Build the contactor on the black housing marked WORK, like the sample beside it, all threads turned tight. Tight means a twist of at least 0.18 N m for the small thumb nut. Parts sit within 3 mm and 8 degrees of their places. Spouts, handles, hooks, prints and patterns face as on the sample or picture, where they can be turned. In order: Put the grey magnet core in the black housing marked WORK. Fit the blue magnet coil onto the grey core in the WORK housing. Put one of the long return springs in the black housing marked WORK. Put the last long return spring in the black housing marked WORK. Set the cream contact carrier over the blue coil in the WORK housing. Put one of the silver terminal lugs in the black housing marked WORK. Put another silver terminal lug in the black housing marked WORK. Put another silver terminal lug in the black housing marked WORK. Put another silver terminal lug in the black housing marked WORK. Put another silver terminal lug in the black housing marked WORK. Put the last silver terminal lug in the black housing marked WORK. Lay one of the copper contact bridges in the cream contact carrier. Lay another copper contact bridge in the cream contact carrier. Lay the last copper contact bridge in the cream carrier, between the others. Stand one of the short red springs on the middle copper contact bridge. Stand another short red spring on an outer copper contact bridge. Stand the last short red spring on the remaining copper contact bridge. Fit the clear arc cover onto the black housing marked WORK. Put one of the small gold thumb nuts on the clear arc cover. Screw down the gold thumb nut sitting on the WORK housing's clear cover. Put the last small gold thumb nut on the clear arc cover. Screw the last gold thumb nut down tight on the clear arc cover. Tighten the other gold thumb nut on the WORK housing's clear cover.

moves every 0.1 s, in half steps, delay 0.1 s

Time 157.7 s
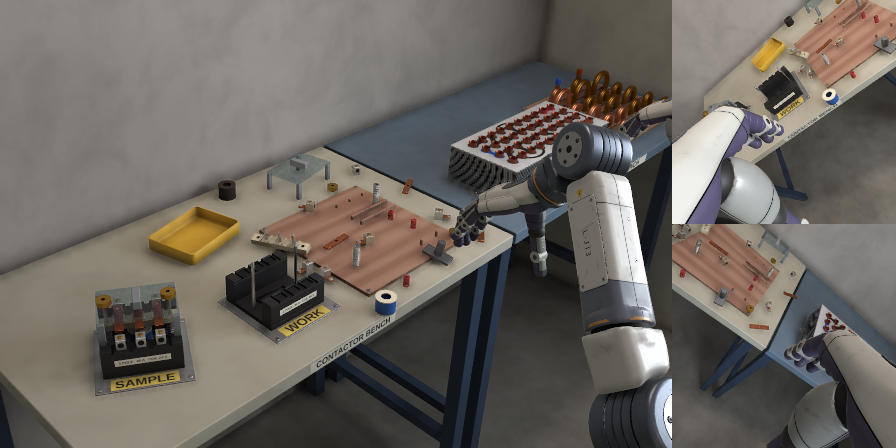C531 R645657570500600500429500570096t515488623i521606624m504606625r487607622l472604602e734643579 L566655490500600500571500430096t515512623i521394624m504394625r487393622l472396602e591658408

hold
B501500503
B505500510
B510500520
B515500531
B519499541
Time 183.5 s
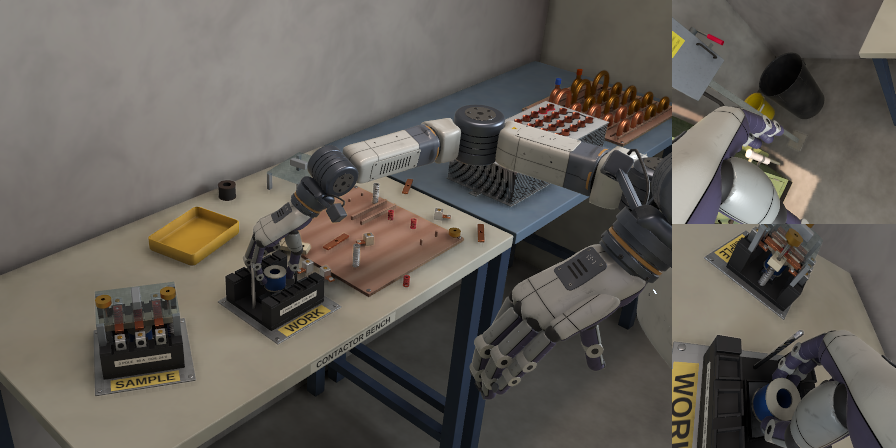C531 R480713557498600499404498474034t515522624i524571625m506571625r490543556l478541551e575664607 L555630400500600500599500517096t515512623i521394624m504394625r487393622l472396602e636633373

R501512499
R500514500
R500512500
R500512500
R500508500
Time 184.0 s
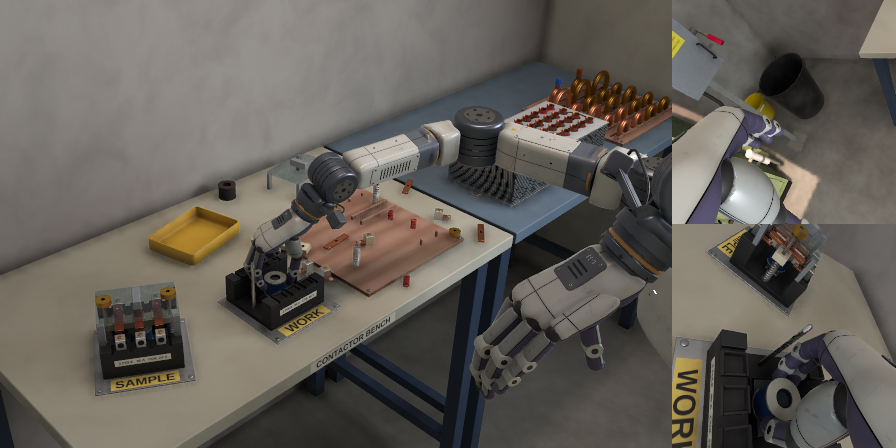C531 R480716556498600499404498474034t515522624i524571625m506571625r490543556l478541551e575664607 L555630400500600500599500517096t515512623i521394624m504394625r487393622l472396602e636633373

R500506500
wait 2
Rt500511498i499495499m500495499
Rt500504500i500498500m500498500
Rt500499500i500501500m500501500
Rt500497500i500503500m500503500
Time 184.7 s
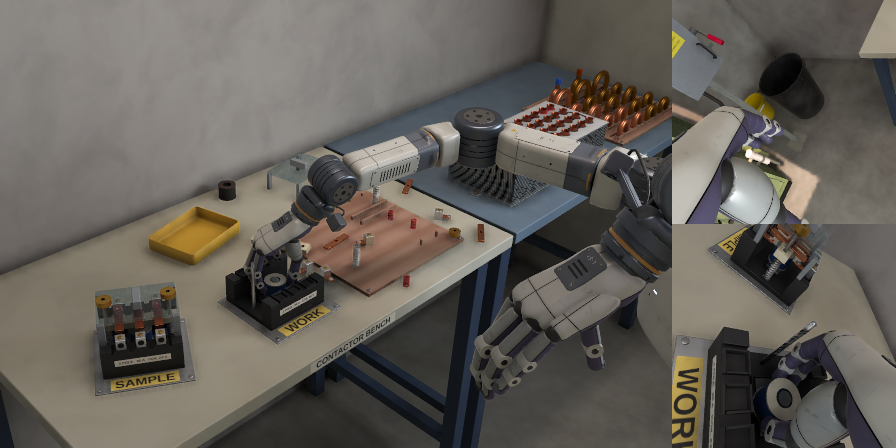C531 R480717556498600499404498474035t515522624i524572625m506572625r490543556l478541551e575665607 L555630400500600500599500517096t515512623i521394624m504394625r487393622l472396602e636633373

Rt500495500i500505500m500505500
hold
Rr500499502l500499501
Rr500497504l500499503
R500496500r500498506l501497504
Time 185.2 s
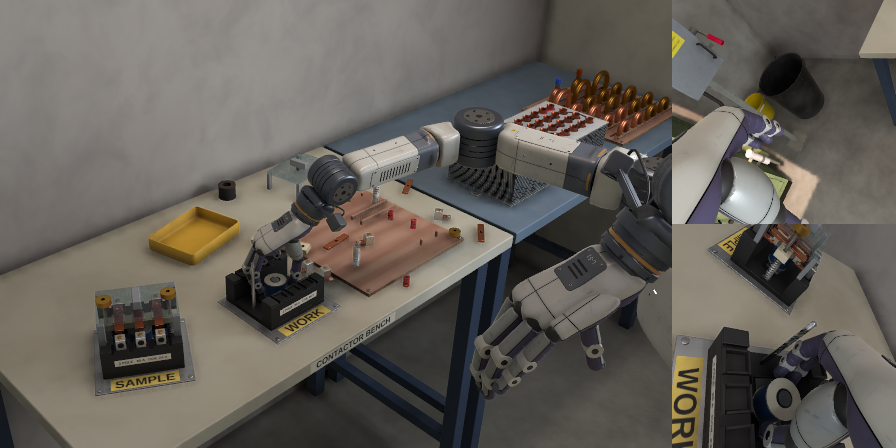C531 R480717556498600499404498474045t515517625i524576626m507577626r490543556l478541551e575665607 L555630400500600500599500517096t515512623i521394624m504394625r487393622l472396602e636633373

R500482500r500500504l501499505
R500460500r500500503
R501430501r500500502l500500502
R508408506t500507500i500494500m500494500r500499504l500500503
R522398517t500511500e518454519
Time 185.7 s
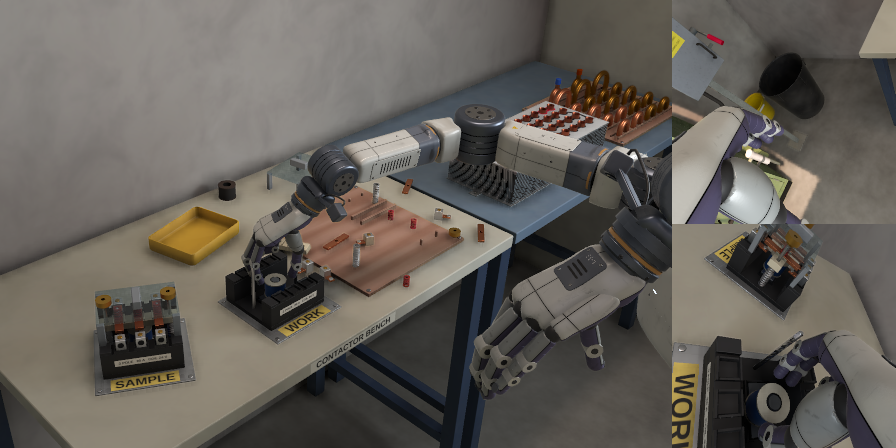C531 R480711557498600499404498474046t515516625i524577626m507577626r490541563l479539557e575663607 L555630400500600500599500517096t515512623i521394624m504394625r487393622l472396602e636633373

R540404531t500506500i500494500m500494500e530462535
R561432550499502501500t500505500i500494500m500494500e554474559
R581462561t500503499i499497499m500497499
R589502570t500508498i499496499m500496499r500501498l501500498
R590522569500500500500t500503499r500501500l501500500
